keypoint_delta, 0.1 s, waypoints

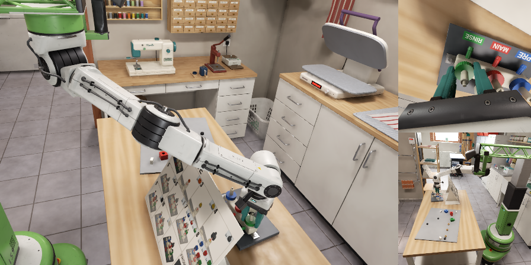R 219 708 607, 0 100 0, -82 0 57, 37. Base. Camera 769, 4 53 85, 100 -7 0

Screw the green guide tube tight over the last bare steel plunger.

R500499500507501494492501505 B500500500
